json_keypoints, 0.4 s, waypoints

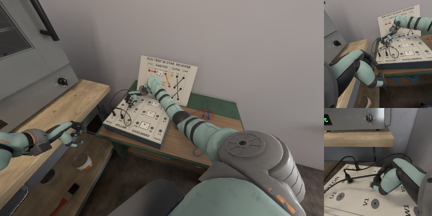R 606 -178 108, -33 63 -70, 90 44 -3, 0, tips 17 31 89, 17 42 88, 5 38 53. L 429 49 225, -20 -43 -88, -91 42 0, 11, tips 14 -22 90, 14 -57 92, 6 -36 62. Base. Head -36 41. Camera 139 -47 613, 50 -44 -74, -57 -81 9
{"right": {"points": [646.2, -254.1, 191.9, 597.2, -182.7, 108.3, 615.1, -174.0, 107.6], "thumb": [16.9, 30.9, 88.8], "index": [16.6, 42.0, 88.1], "middle": [5.1, 37.8, 53.4]}, "left": {"points": [453.1, 100.2, 330.7, 414.7, 55.4, 225.0, 443.1, 42.0, 225.0], "thumb": [14.1, -22.5, 90.3], "index": [14.3, -56.5, 91.5], "middle": [5.5, -36.5, 62.5]}, "base": [0.0, 0.0, 0.000], "head": [-0.620, 0.718]}

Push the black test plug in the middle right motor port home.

{"right": {"points": [644.6, -253.6, 179.7, 594.4, -182.0, 96.9, 612.6, -173.1, 96.0], "thumb": [14.8, 32.0, 88.8], "index": [16.6, 41.4, 90.2], "middle": [5.1, 36.8, 55.4]}, "left": {"points": [454.5, 99.4, 330.3, 416.0, 54.8, 224.6, 444.3, 41.5, 224.6], "thumb": [14.5, -22.1, 90.0], "index": [13.9, -56.4, 91.5], "middle": [5.5, -36.5, 62.6]}, "base": [0.0, 0.1, 0.000], "head": [-0.619, 0.718]}
